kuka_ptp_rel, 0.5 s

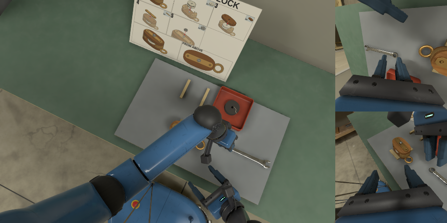R joints -3 -28 108 53 -61 100, 332 -48 108, 36 72 -60, 89 -45 0, 72. L joints -27 12 79 24 -79 17, 467 -78 91, 1 -46 -89, 12 88 -45, 27. Torso joints 845. Base. Camera 279 55 950, 23 10 -97, 44 -90 1

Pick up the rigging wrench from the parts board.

L: PTP_REL {A1 -1.72, A2 3.07, A3 -8.48, A4 9.98, A5 9.47, A6 50.63}
